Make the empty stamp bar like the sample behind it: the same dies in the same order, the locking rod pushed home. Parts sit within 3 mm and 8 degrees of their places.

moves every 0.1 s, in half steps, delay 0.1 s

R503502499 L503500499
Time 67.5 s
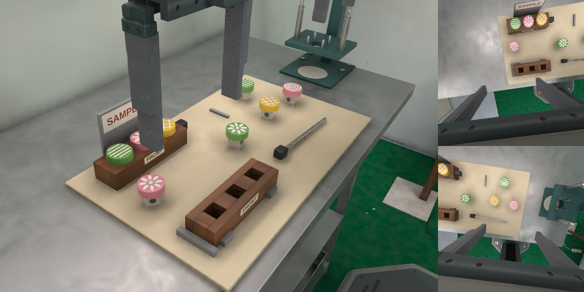C535 R556555445500600500559500581128e600502517 L494556345500600500559500581128e548498280

B500495500
B500482500
R507500505 B500466500
B500454500
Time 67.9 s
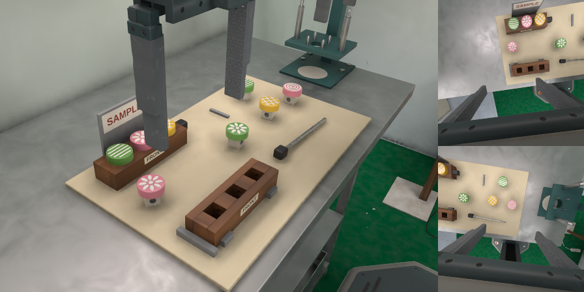C535 R557555447501600501559499581128e602502519 L495557347501600501559499581128e550498283

B500450500
B500455501
B500466501
B501483500
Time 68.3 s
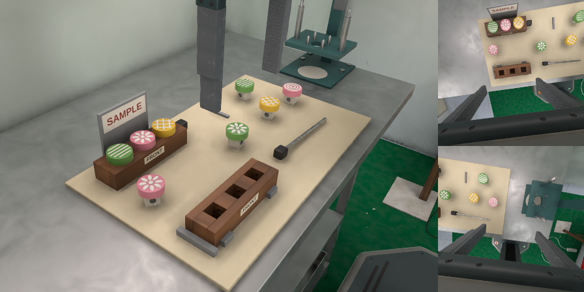C535 R571555467500600500559500581128e614502536 L509556366500600500559500581128e562497299

hold
hold
L499506494
hold
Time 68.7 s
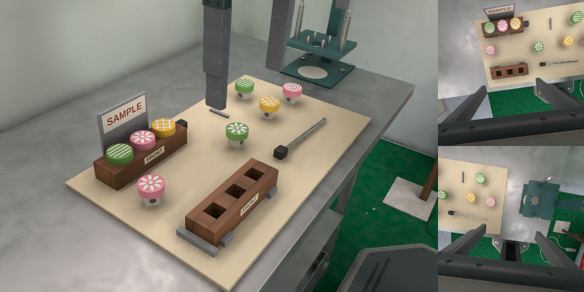C535 R572555467500600500559500581128e616502539 L510557367500600500559499581128e564498302

hold
hold
hold
hold
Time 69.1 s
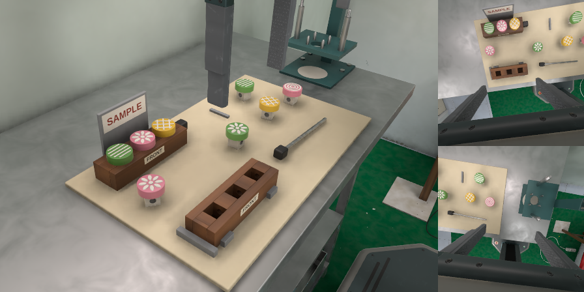C535 R572555468500600500559500581128e616502539 L510556368500600500559500581128e564498302

hold
hold
hold
hold
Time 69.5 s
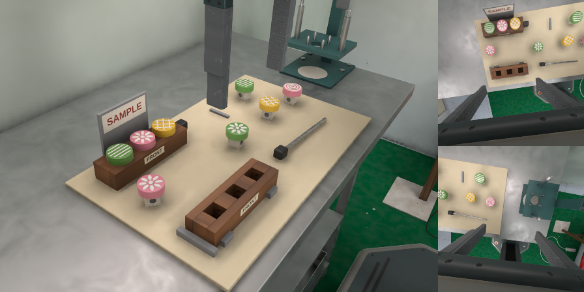C535 R572555468500600500559500581128e616502539 L510556368500600501559499581128e564498302

L505508521500492500496
L507516543500482500490
L508524573500470500500
L510530594500462500493
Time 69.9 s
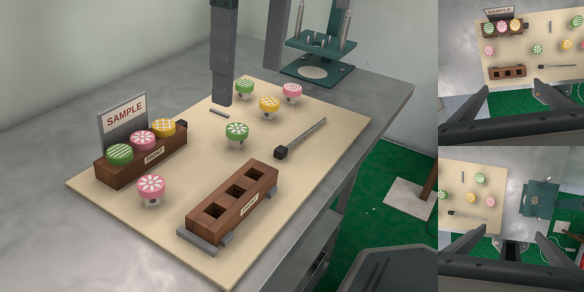C535 R572555468500600500559500581128e616502539 L510558372500600500554500584118e563496304

L511534607502456501500
L512536610502454501494
L511536612502454501500
L511538612502454501493
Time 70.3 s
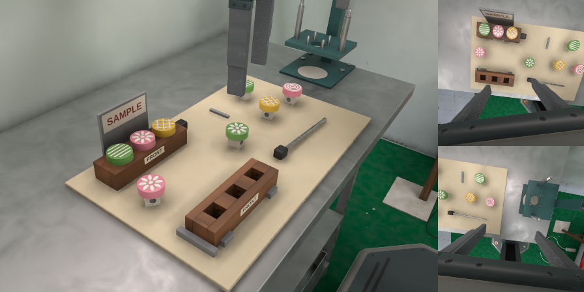C535 R572555468500600500559500581128e616502539 L512563389500600500531500595105e558485317

L512538613502454501500
L512538613502454501494e459466605
L511536614502454501500e448494593
L511536614503454502493e436520582
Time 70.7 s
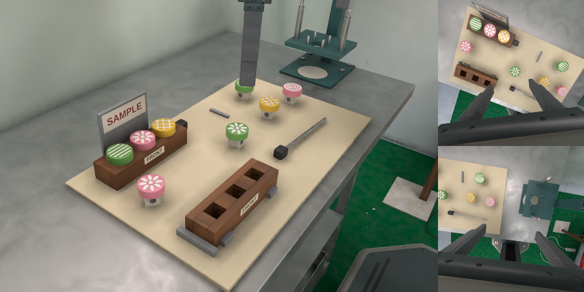C535 R572555468500600500559500581128e616502539 L513570408500600499505501600092e552476335

L510538613503454502500e431538576
L511538612503454502494e428546577
L511540614503454499500e429552582
L511544614503454499493e435552588
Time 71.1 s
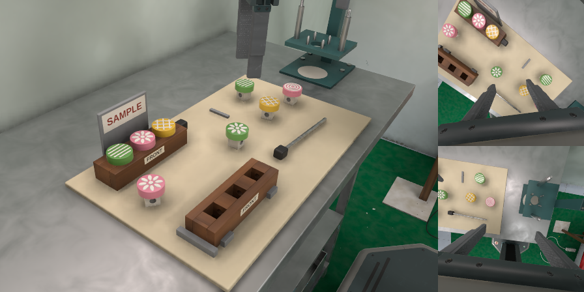C535 R572555468500600500559500581128e616502539 L515576427500600499478501598079e542480349

L511550612503454499500e441554590
L511554604502452501494e451548593
L511560597503452502500e463534596
L509562589503454502496e471532592
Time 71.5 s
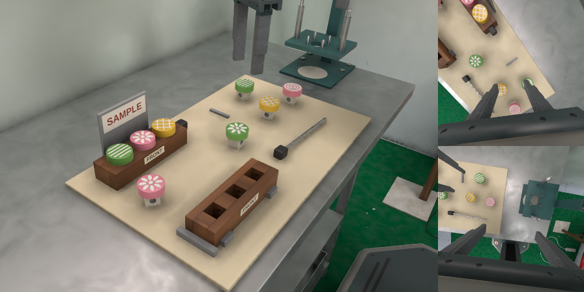C535 R572555468500600500559500581128e616502539 L516584445500600499453501588066e532488365

L508560573502460501500e477528579
L505550557502468501500
L503534534502480501500
L503516517
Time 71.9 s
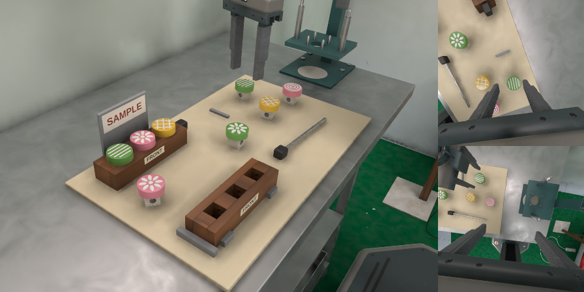C535 R572555468500600500559500581128e616502539 L517593456500600499435501576062e528493379

hold
hold
hold
hold
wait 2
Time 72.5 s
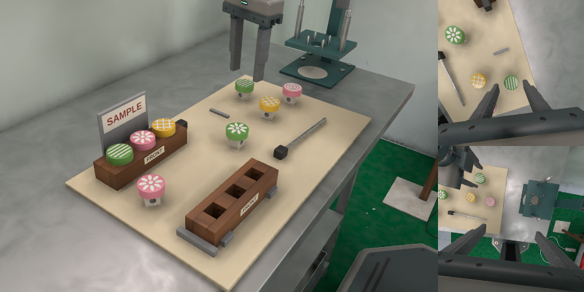C535 R572555468500600500559500581128e616502539 L517595458500600500432500574062e527493381

L506500499
hold
hold
hold
hold
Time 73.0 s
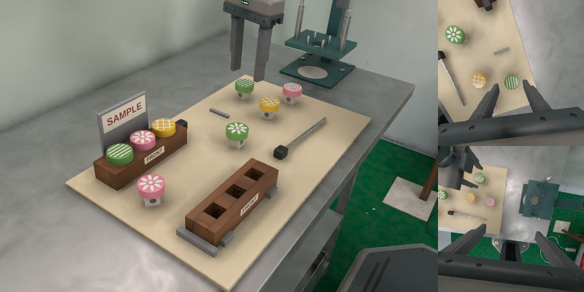C535 R572555468500600500559500581128e616502539 L517595458500600500432500574062e528493381

L500520500
L499536502500498500494
L499548502
L501546503
L502532501
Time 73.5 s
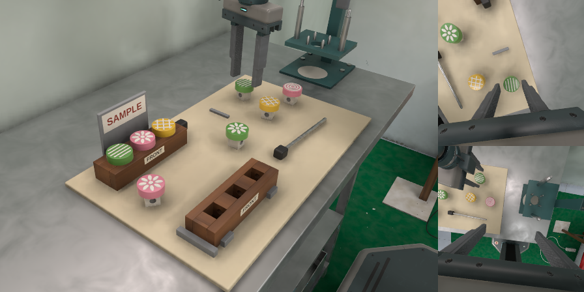C535 R572555468500600500559500581128e616502539 L517599458500600500432500573056e526495382

hold
Le494512498
L503502499500500500476
hold
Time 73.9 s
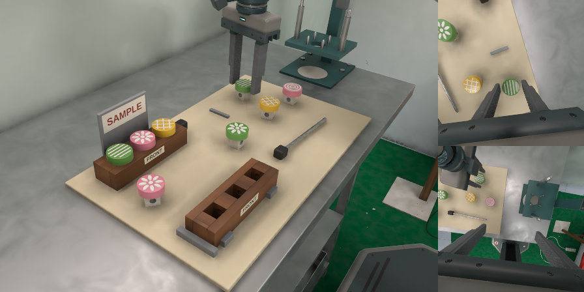C535 R572555468500600500559500581128e616502539 L517603458500600500432500573056e526497383

hold
hold
L503498499
L503480499
L503454499
